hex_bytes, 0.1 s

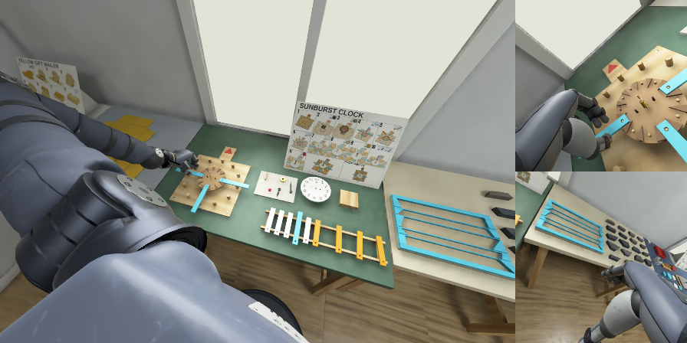R 563 462 -145, 0 100 0, 63 0 78, 96, tips 15 -12 123, 21 106 124, 4 106 125, -13 107 122, -28 104 102. L -280 632 509, 2 100 5, -34 5 -94, 16, tips 15 -33 123, 24 -63 125, 6 -64 124, -10 -40 65, -21 -39 58. Base. Head 39 52. Camera 704, 0 78 62, 100 0 0

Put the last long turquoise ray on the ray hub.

80080080080080080000080080080080080080080080080080080080080080080092C86E7987F58108F8CD080082A8098007F280E8007F080E800800800803804810800800800800800
